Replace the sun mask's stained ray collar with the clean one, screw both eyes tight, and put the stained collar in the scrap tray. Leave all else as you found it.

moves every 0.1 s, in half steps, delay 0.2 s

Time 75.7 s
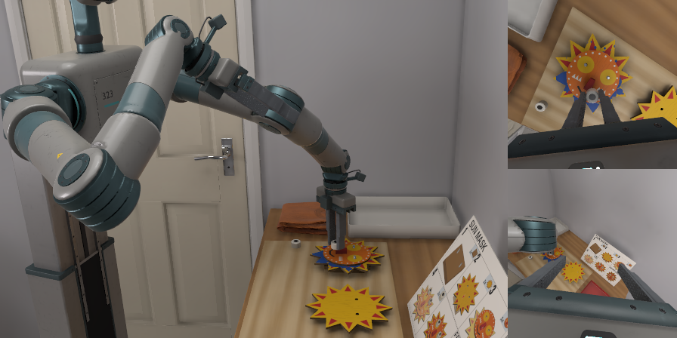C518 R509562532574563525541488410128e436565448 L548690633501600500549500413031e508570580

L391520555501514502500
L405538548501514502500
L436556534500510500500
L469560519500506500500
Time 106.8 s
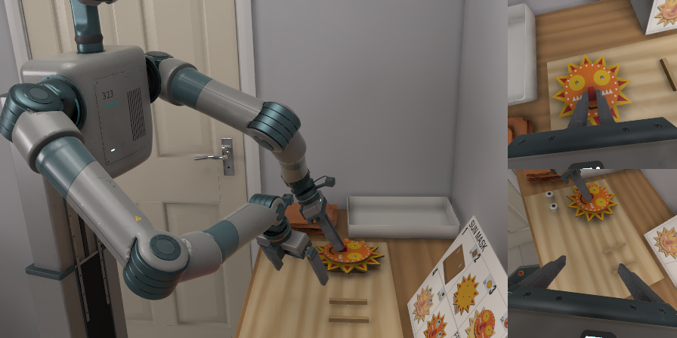C518 R520678573531586540579500439128e447615479 L554694635547588490479500402019e506580580

hold
L496498501500500500521
hold
hold
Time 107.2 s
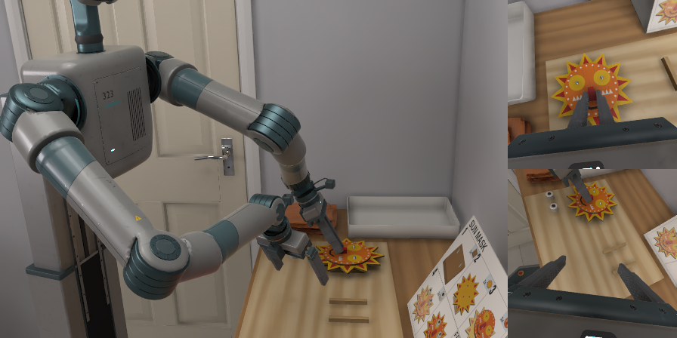C518 R520678573531586540579500438128e447615479 L554695635547588490479500402019e505581580

hold
L496494501
L486472503497496503500
L471450507495488510504
L441450519490468523500e531414514
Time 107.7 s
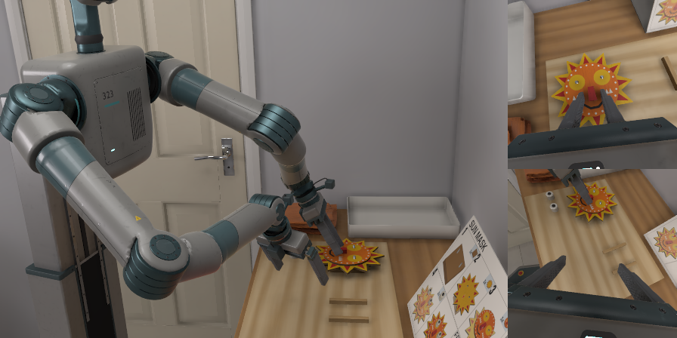C518 R520678573531586540579500438128e447615479 L554695636547588490479500402040e505581580

L413468530487450537500e545402534
L392488538484436547500e555404554
L387502540487430550500e556416568
R498498501 L387510540492428550500e549436565
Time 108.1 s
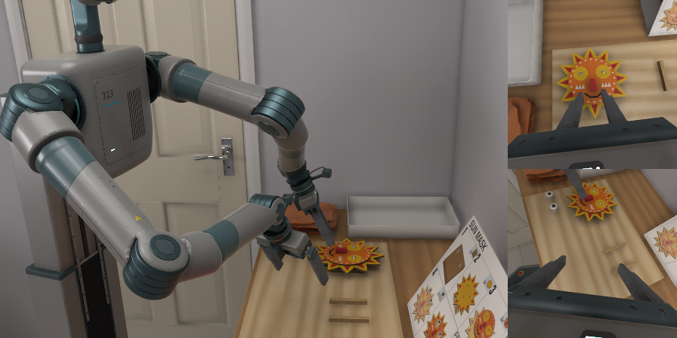C518 R520678573531586540579500439128e447614479 L545688638538592493496494400044e509569581

L393518535497430548500e531472546
L418530526500444539500e514514525
L447538518502460527500e503536507
L473532508501478514500e498536501
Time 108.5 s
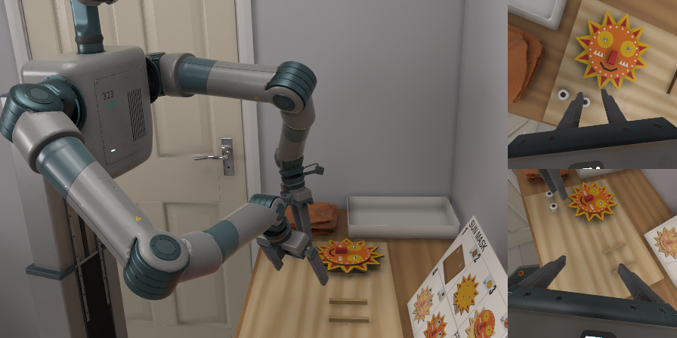C518 R520679573531586540579500439128e447615479 L526690645512599498539493408044e517559591

Le498520501
hold
hold
hold
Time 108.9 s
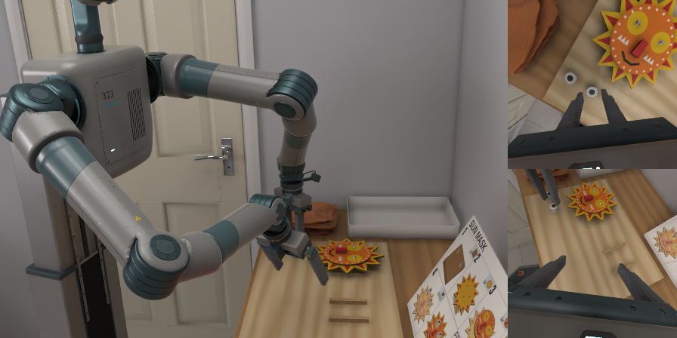C518 R520678573531586540579500438128e447614479 L520695647500600500556500417044e518564592

L496518501e493526492
L496536501e483554485
L494548502e485560489
L499542503e490548497
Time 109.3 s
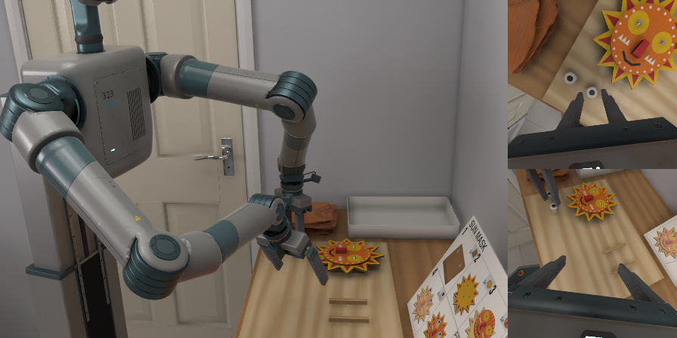C518 R520678573531586540579500438128e447615479 L520697647500600500556500417044e517565591

L499528503
hold
hold
hold
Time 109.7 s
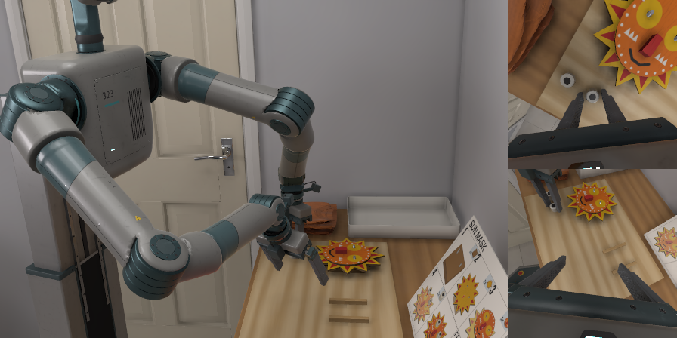C518 R520678573531586540579500438128e447614479 L520704648500600500556500417044e515574590

hold
L497498499500500500479
hold
hold
hold
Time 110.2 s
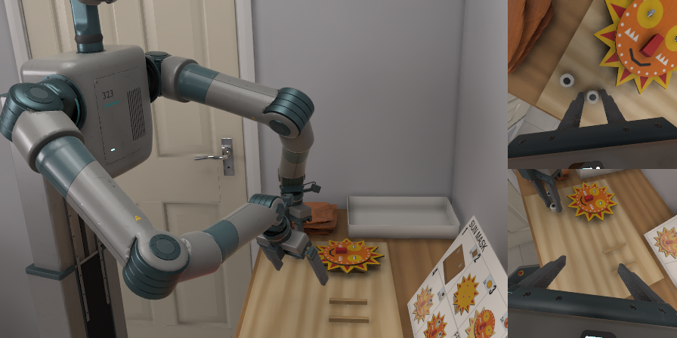C518 R520678573531586540579500439128e447614479 L520704648500600500556500417031e515574590

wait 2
L498472501
L502444499
L520420490
L541420478
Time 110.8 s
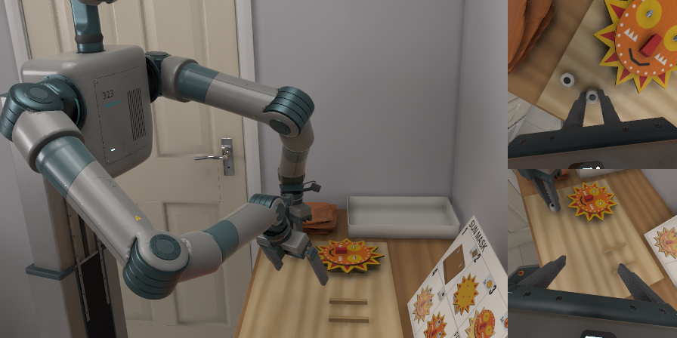C518 R520679573531586540579500439128e447614479 L519702648500600500556500417031e515574590

L574442463500502500500
L595470452
L610492447
L614498445
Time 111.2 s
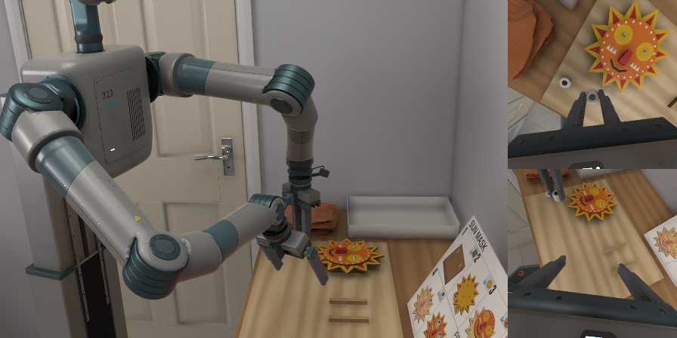C518 R520678573531586540579500439128e447614479 L528690643500600500556500417031e516560588

L614498445500502500500
L610496447
L599500451e487544484
L582504457e488554485
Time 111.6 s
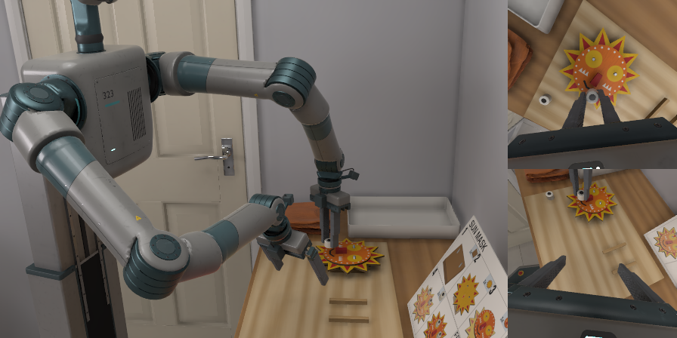C518 R520678573531586540579500438128e447614479 L548690633499600500555500416031e517556590

L553516471
L528522485
L507518497
hold
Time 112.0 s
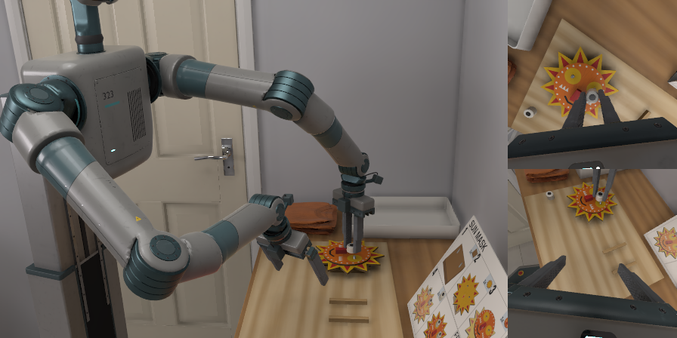C518 R520678573531586540579500438128e447615479 L562691626499600500554501416031e515563588

L498500501
hold
hold
L498502501
L500504500
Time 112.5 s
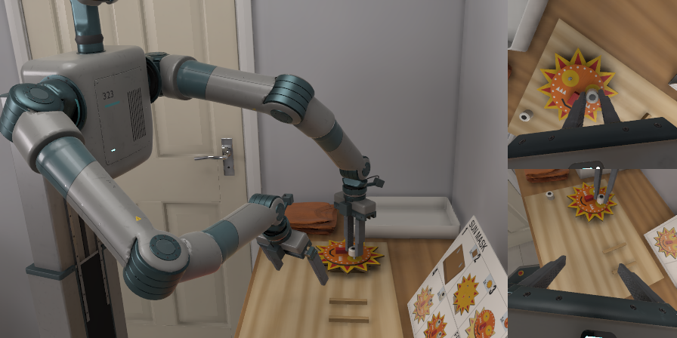C518 R520678573531586540579500438128e447615479 L563693626500600500555500416031e515566588

L500506500
L500506500
L498506501
L496504501
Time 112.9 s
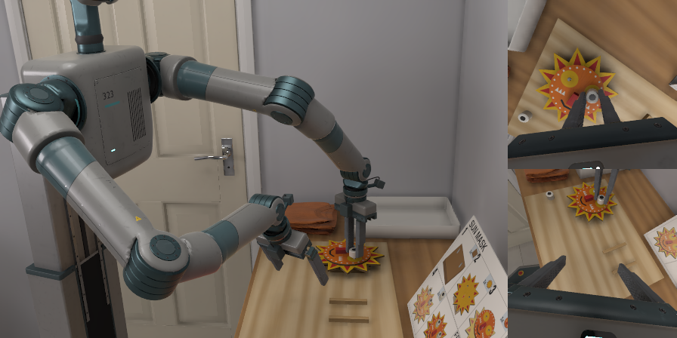C518 R520678573531586540579500438128e447615479 L563694626500600500555500416031e515567589

L496502501
hold
hold
hold
